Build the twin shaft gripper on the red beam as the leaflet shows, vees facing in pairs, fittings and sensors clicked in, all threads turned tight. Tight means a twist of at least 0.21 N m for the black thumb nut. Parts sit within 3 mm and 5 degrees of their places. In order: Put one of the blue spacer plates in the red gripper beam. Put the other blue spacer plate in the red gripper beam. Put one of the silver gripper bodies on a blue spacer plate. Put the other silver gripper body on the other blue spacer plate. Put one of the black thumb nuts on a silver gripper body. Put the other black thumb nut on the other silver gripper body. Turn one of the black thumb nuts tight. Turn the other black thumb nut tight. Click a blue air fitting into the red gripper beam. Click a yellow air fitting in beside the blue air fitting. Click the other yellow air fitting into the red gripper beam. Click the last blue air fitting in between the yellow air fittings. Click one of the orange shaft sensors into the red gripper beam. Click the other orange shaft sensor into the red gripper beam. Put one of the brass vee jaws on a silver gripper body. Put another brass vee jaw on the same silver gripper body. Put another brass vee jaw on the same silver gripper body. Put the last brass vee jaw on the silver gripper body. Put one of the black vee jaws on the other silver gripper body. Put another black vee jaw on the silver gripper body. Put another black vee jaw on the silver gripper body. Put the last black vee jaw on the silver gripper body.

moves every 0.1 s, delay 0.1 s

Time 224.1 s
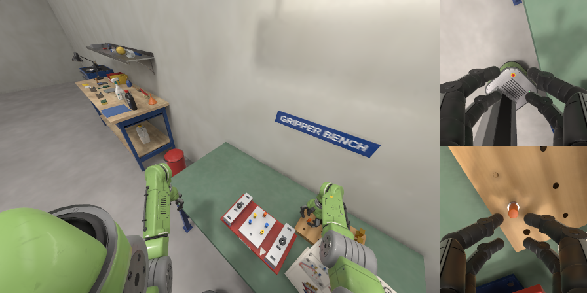C540 R618708339500600500533500406021t519482647i518519646m482519647r482480646e580619276 L437672338500600500590500543033t518524647i518475647m482475647r482525646e451627264

R500516499501500499500t500505500i500495500m500495500r500504500
R499510499t500505500i500495500m500495500r500504500
R499505498t500505500i500495500m500495500r500504500
R499500499501501500500t500505500i500495500m500495500r500504500
Rt499500500i500501500m500495500r500504500
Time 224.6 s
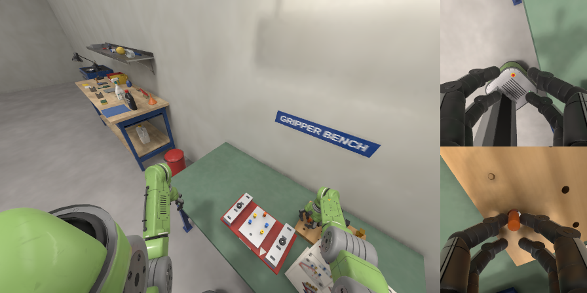C540 R618712339500600501532501405011t519488647i518515647m482512647r482486646e581618278 L437672338500600500590500543033t518524647i518475647m482475647r482525646e451627264

R500500498500500500500t500500499i500500499m500495500r500504500
R500500498i500500499m500495500r500505500
Rm500495500
Rm500496500r500505500
Rr500505500
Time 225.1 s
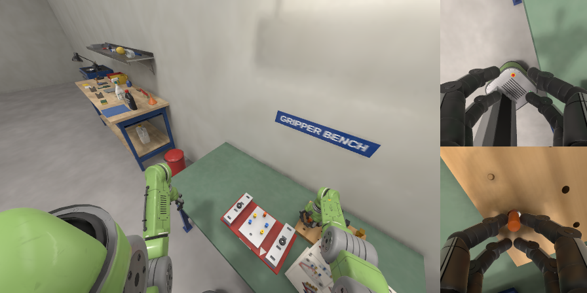C540 R618713339500600501533501405013t519487647i518515646m482506647r482491647e581618278 L437672338500600500590500543033t518524647i518475647m482475647r482525646e451627264

R499498498r500505500
R499496499t500503499i500496499m500494498r500504498
R499494499t500508497i500488496m500487494r500511494
R499490498t500513494i500481492m500480489r500517490
R498482498t500513494i500481491m500480488r500519490
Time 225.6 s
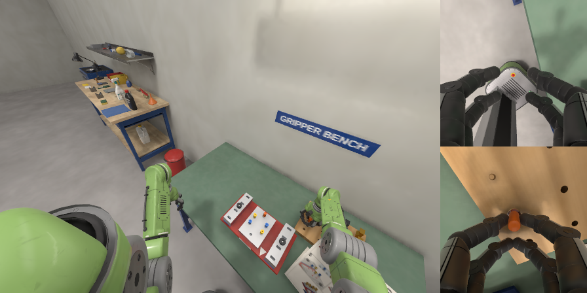C540 R618710339500600501533501405009t519488646i518513646m482504646r482493646e580619277 L437672338500600500590500543033t518524647i518475647m482475647r482525646e451627264

R497472498t500514494i500481492m500480489
R489463496
R480457494
R469459491t500513494
R461465489
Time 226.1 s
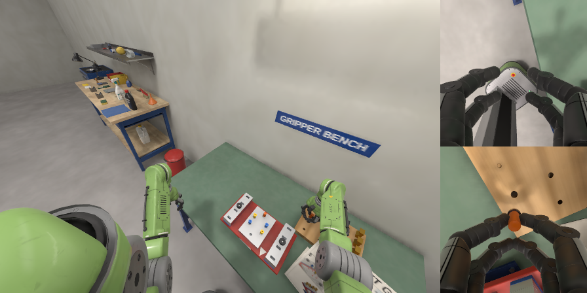C540 R608690336501600502533501405009t519489646i518514646m482504646r482493646e572623268 L437672338500600500590500543033t518524647i518475647m482475647r482525646e451627264

R456473488
R453478488
R451483487
R450487486
R449490486
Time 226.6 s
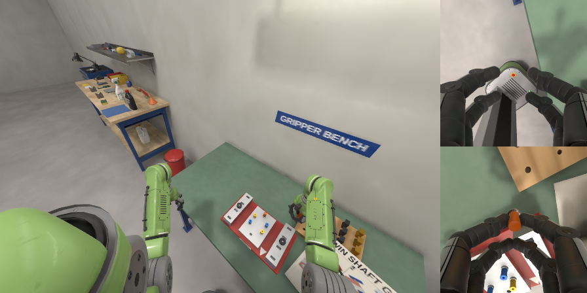C540 R585680330501600502533501405009t519489646i518514646m482504646r482493646e559627257 L437672338500600500590500543033t518524647i518475647m482475647r482525646e451627264

R449492486
R449493486
R448495486
R448497486
R449499486e486500486
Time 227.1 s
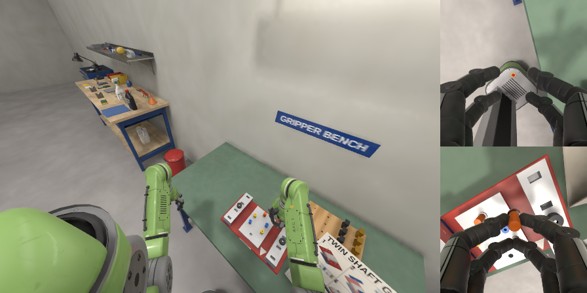C540 R555676323501600501533501405009t519489646i518514646m482504646r482493646e549629247 L437672338500600500590500543033t518524647i518475647m482475647r482525646e451627265

R449501486
R449506486
R454515487
R461522489
R476525493
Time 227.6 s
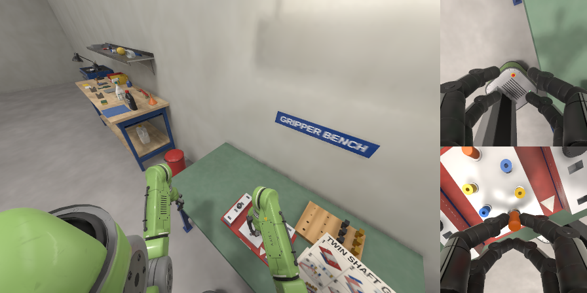C540 R531684317501600501533500405009t519489646i518514646m482504646r482493646e543633241 L437673338500600500590500543033t518524647i518475647m482475647r482525646e451628265

R491524496
R499515498
hold
hold
hold
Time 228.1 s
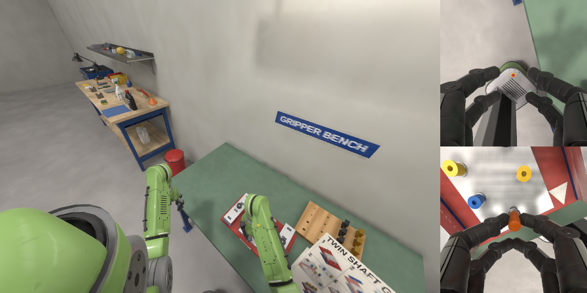C540 R529690316500600501533501405009t519489646i518514646m482504646r482493646e543635240 L437673338500600500590500543033t518524647i518475647m482475647r482525646e451628265

hold
hold
R501500500
hold
hold
hold
